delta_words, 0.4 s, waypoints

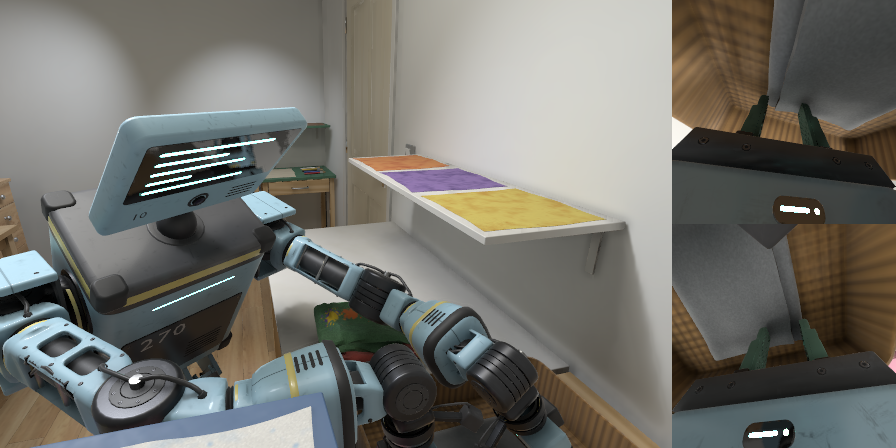R 114 554 387, 18 98 -4, 24 -8 -97, 42. L 330 557 443, 51 86 4, -24 9 97, 43. Base. Camera 598, 0 33 95, 100 1 0

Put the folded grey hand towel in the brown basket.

R right 3 up 5 near 14 tipnear 4 tipright 1 L right 4 up 6 near 16 tipnear 3 tipright 1 B500500500
